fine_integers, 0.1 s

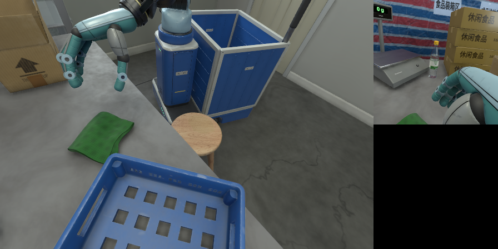R 651 607 820, 25 47 -85, 97 -14 21, 66, tips 18 14 148, 25 98 149, 4 98 149, -15 98 145, -33 101 130. Camera 602 967 1068, -30 -57 -76, -93 36 10
65113,60708,81968,-21081,-19298,-7757,6626,1773,1403,14785,2534,9803,14929,431,9814,14884,-1494,9843,14480,-3301,10053,13015

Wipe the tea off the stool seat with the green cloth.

64818,59226,83953,-21095,-19324,-7707,6724,1773,1320,14785,2530,9826,14929,435,9833,14885,-1490,9788,14464,-3319,10069,13013
